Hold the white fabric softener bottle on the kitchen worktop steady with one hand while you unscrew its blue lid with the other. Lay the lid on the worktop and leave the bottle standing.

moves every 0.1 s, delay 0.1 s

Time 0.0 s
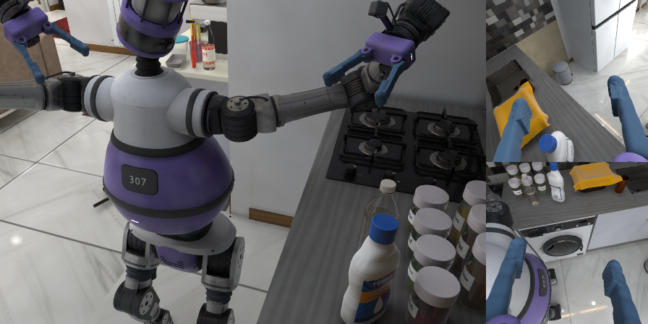C533 R407579459570562464439525425100e316604479 L548575420431544443437502578100e579611503

hold
L502505497499501497500
L505514493498503493500
L508519490497506487500
L509520489495510480500
L508520489494513476500
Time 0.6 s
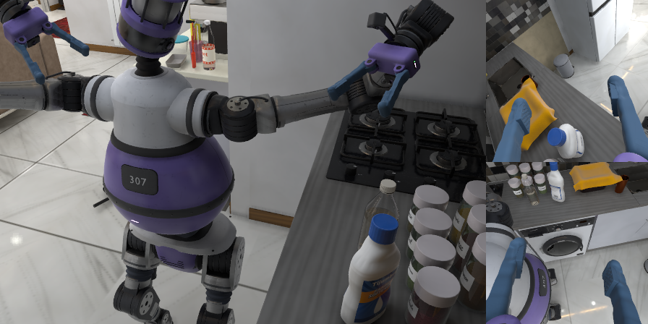C533 R407579459570562464439525425100e316604479 L551581416434552446444514582100e579612501

L508520490495516474500
L508521491495518473500e499491480
L509521490496519474500e496482491
L509521490497520475500e494475496
L509520491498522475500e492473498
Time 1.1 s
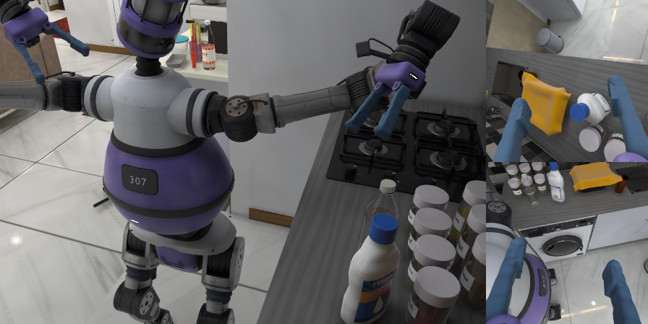C533 R407579459570562464439525425100e316604479 L556593411450577460488540591100e579607491

L509520490499523477500e490470498
L509520490500523478500e490473496
L509520490501525479500e489474492
L509519490502526480500e489478488
L510520490504526481500e488479486
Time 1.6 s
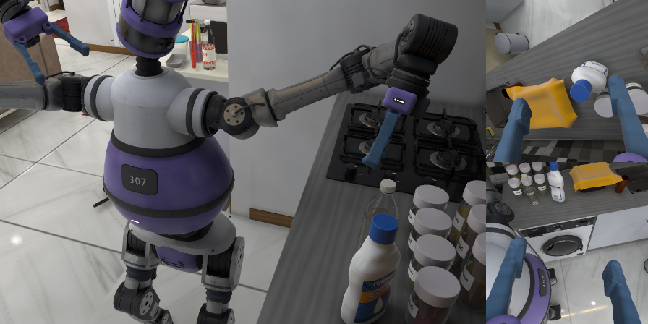C533 R407579459570562464439525425100e316604479 L561604405473594479546532583100e573592488

L510520490505526482500e490483484
L509519491506525484500
L509518491507523487500
L508517491506517490500
L507516491503511494500
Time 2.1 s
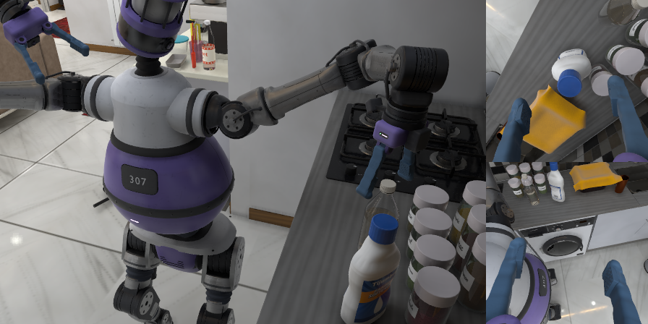C533 R407579459570562464439525425100e316604479 L566615400496600498584505554100e568585478

L505511494501506497500
hold
L500501500
hold
L500500500500500500476
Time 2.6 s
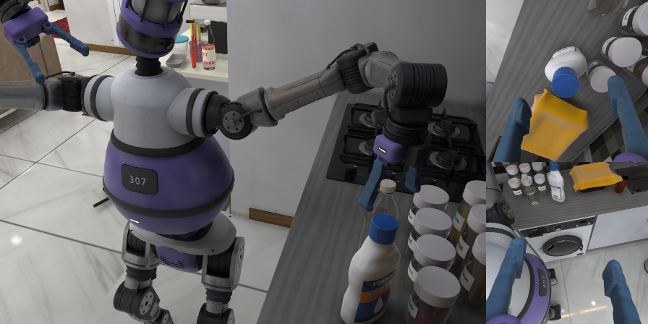C533 R407579459570562464439525425100e316604479 L567619398500600500588500547100e568585475

L500505499
L500513496
L500521494
L500526494
L500528496
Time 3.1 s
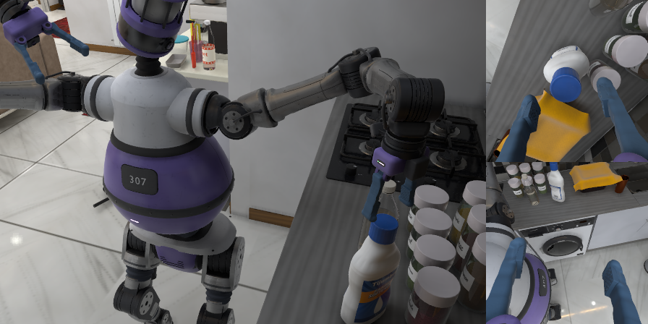C533 R407579459570562464439525425100e316604479 L567625396500600500588500547076e569588474

L500528498
L500523499
L499515500500500500460
L500508500500500500460
L500503500500500500460
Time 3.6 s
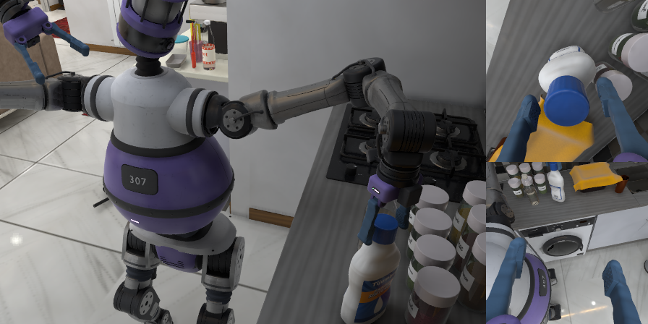C533 R407579459570562465439525425100e316604479 L567637395500600500588500547071e572594474

L500501500500500500460
L500501500500500500490
L500501500500500500490
L500501500500500500490
hold
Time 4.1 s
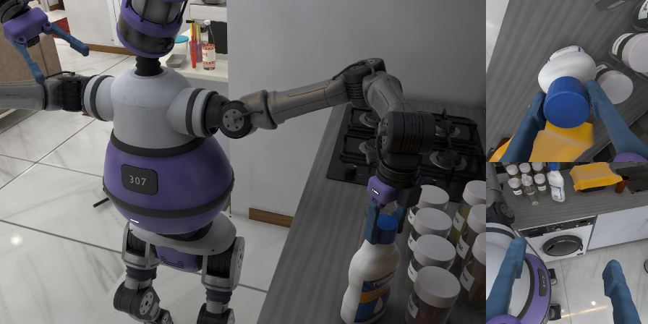C533 R407579459570562464439525425100e316604479 L567638395500600500588500547048e572594475

hold
hold
L500495500
L500489500
L500484500
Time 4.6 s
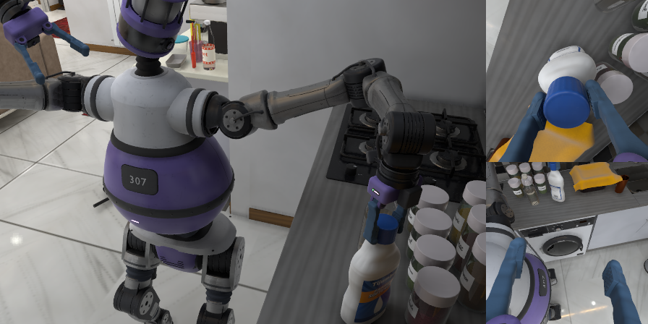C533 R407579458570562465439525425100e316604479 L567638395500600500588500547048e572594474

L499484501
L499487501
hold
hold
hold
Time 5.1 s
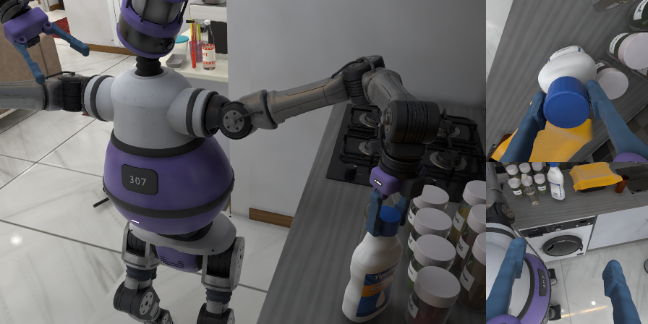C533 R407579458570562465439525425100e316604479 L568633395500600500588500547048e571592474

hold
hold
L499497501
hold
L499496502
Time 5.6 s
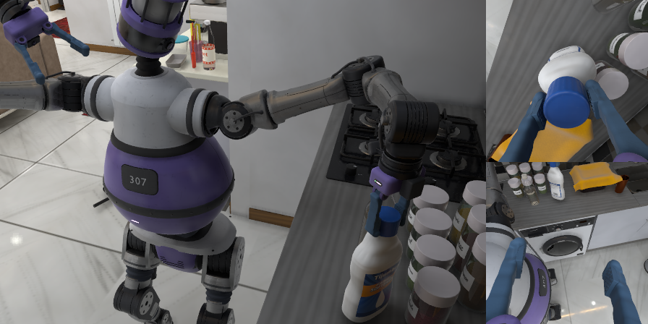C533 R407579458570562465439525425100e316604479 L567633395500600500588500547048e571592474

hold
hold
hold
R507509497 L494497502
R516518492499499499500 L487497505
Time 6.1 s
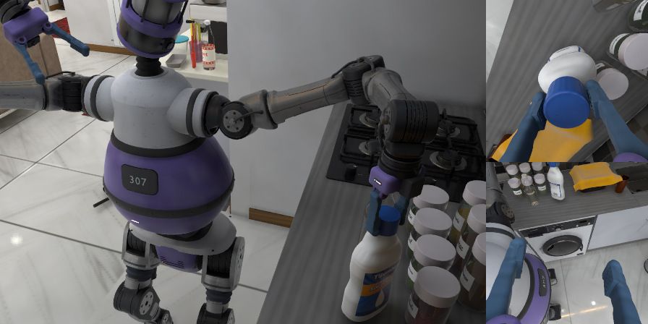C533 R408579458570562464439525425100e316604479 L567633395500600500588500547048e571592474

R524526488498498498500 L481497508
R530533486497497497500 L477497509e498494506
R534537484495496495500 L474496510500504501500e498495505
R535538483494495494500 L472496510500510501500e500498504
R536538483493495493500 L472497510500514500500
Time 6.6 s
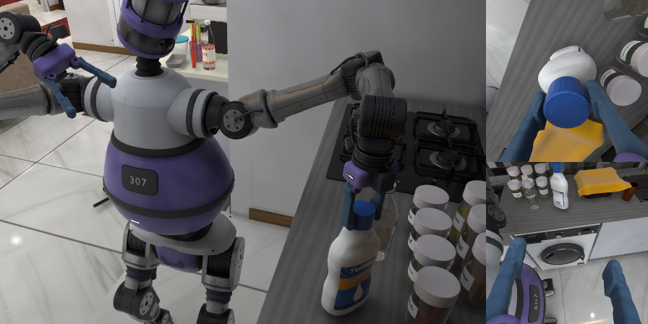C533 R424596450575556465445524420100e320614472 L555633400500600500590500543048e571590477

R536538483492495493500 L474497510500516500500
R536538483492495493500 L475497510501517500500
R536538482493495493500 L475497510501517501500
R536539482493495493500 L475498510500517501500
R536539482492495493500 L475497510500518500500
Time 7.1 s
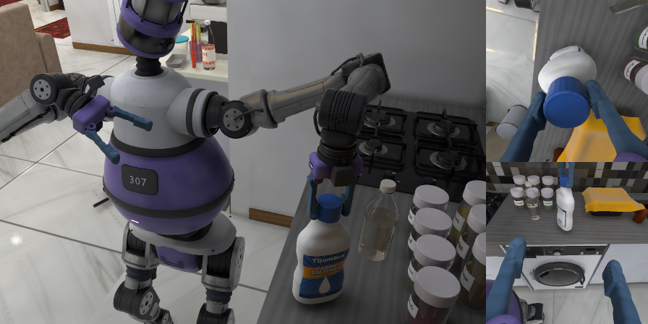C533 R444618441585542467456519412100e328634465 L541633405500600500599500512048e572591477

R537539482492496493500 L475496510500518500500
R536538482492496493500 L474497510500517501500e499500496
R536538482492496493500 L474498510500517501500e498498496
R537538482492497493500 L475498510500516500500
R538538483492497493500 L477500509500513500500
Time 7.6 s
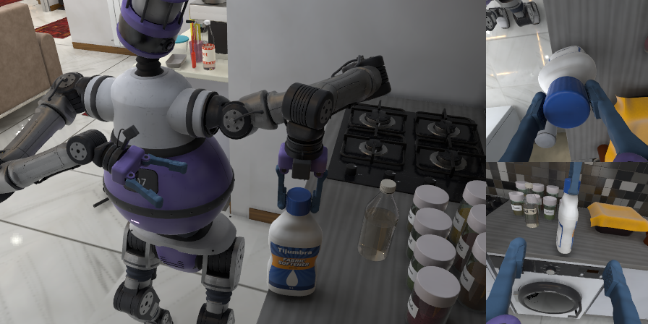C533 R465639431592526470466511407100e341655463 L527633410500600500598500479048e572592475

R538537483492497493500 L481502507500509501500
R539536483492497493500e529516499 L487506505500505501500
R540535483493498494500e530507495 L494508503
R538530485494499496500 L498507501
R533525487496499497500 L500504500
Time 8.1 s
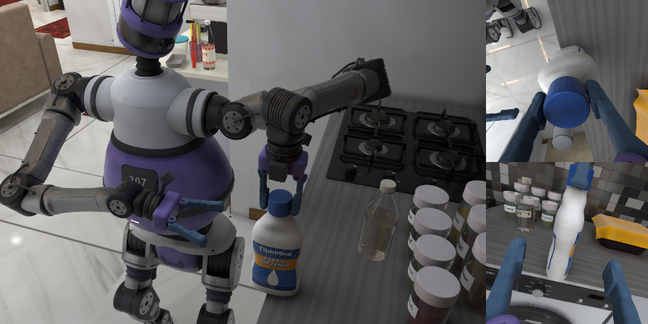C533 R487659422596510473473502404100e358666462 L519637413500600500594500467048e571593473

R525518490 L500501501
R517512493
R509506496499501500500
L500499500
hold
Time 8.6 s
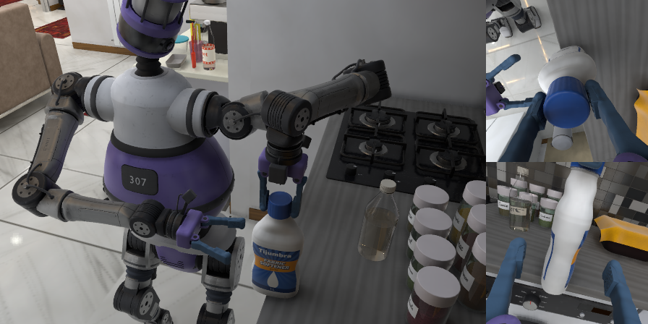C533 R498666419596507473473500404100e369664459 L519638413500600500595500467048e572594473

hold
R511501496
R524502493
R531502492
R531502491500500500486
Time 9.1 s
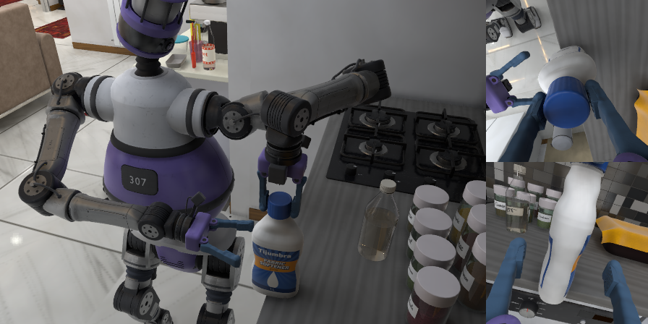C533 R505666417596507473473500404100e374662458 L519638413500600500595500467048e572594473

R524501493
R515501495500500501460
R508501497500500501460
R503500498500500500460
R501500499500500500490
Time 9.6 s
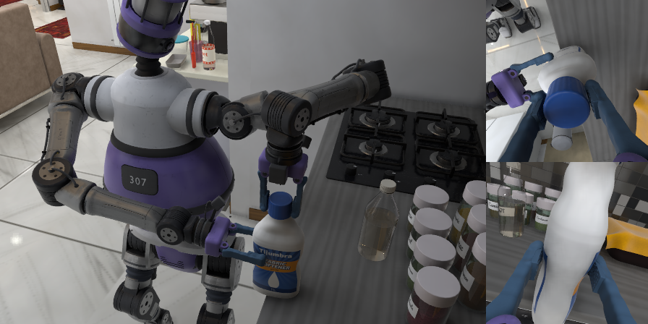C533 R514667414596507474474500404059e386650454 L520638413500600500595500467048e572594473

R501500499500501500490
R501500499500501500490
hold
hold
hold
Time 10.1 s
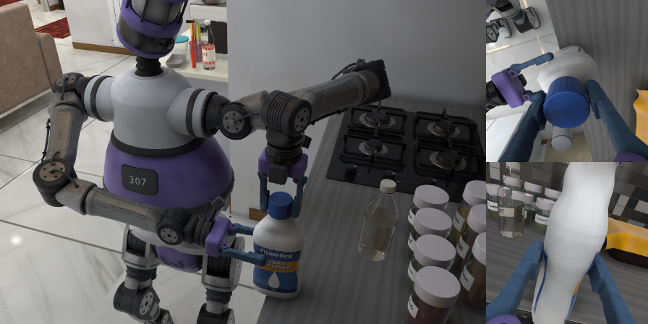C533 R514667414596507473473500404059e386651455 L520638412500600500594500467048e572593473

hold
L499499501500488501500
L499499501500475501500
L499499500500459501500e492480508
L500499499500447500500
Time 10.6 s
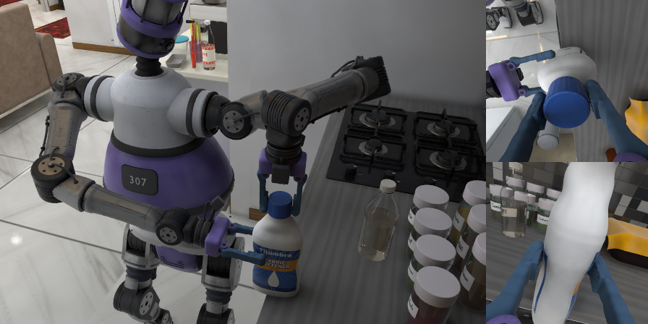C533 R514667414597507475475500403059e386647453 L520638413500600500599500489048e571592474

L499499499500443500500
R502500498500501500500 L499499500500444501500e485473511
L499500501500445501500
L499500501500445501500e481473510
L499500500500445501500e485480507
